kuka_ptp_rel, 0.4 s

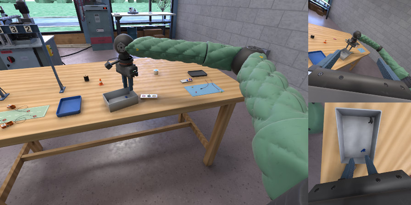R joints 95 47 -89 102 -87 92 -56, 797 -220 76, 2 1 -100, 94 35 3, 32. L joints 40 42 -3 134 -84 63 17, 594 182 327, 37 -92 -11, -86 -38 35, 110. Torso joints 470. Camera 140 -39 447, 73 -37 -57, -45 -89 0

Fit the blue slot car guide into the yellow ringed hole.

R: PTP_REL {A1 0.11, A2 -1.67, A3 -0.46, A4 0.18, A5 -3.07, A6 0.99, A7 -19.58}
